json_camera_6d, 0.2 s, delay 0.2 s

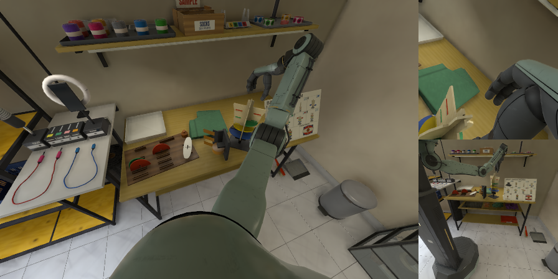R 238 -237 708, -6 64 77, -53 -67 52, 72, tips 19 10 149, 27 101 150, 5 101 150, -16 103 146. Base. Head -11 48. Camera 1543, 0 -67 -74
{"arm": {"position": [0.238, -0.237, 0.708], "rotation": [-0.843, 0.377, -0.385, -0.535, -0.670, 0.516], "gripper": 0.072, "thumb": [0.019, 0.010, 0.149], "index": [0.027, 0.101, 0.150], "middle": [0.005, 0.101, 0.150], "ring": [-0.016, 0.103, 0.146]}, "base": [0.000, 0.000, 0.000], "head": [-0.191, 0.835]}

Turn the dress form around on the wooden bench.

{"arm": {"position": [0.237, -0.246, 0.700], "rotation": [-0.962, 0.148, -0.230, -0.257, -0.775, 0.577], "gripper": 0.068, "thumb": [0.020, 0.012, 0.149], "index": [0.027, 0.098, 0.150], "middle": [0.005, 0.099, 0.150], "ring": [-0.016, 0.100, 0.146]}, "base": [0.000, 0.000, 0.000], "head": [-0.190, 0.835]}
